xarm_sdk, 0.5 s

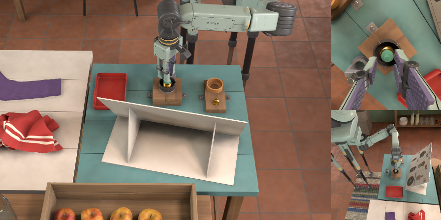R 574 -318 115, -1 0 -100, 68 -74 -1, 28. Camera 1653 -476 1225, -63 9 -77, 12 99 1
arm.set_servo_cartesian([574.0, -317.6, 115.1, -179.5, 0.1, 42.5])
arm.set_gripper_position(200)

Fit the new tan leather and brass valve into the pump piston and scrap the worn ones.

arm.set_servo_cartesian([575.9, -318.4, 97.5, -179.9, -0.1, 42.5])
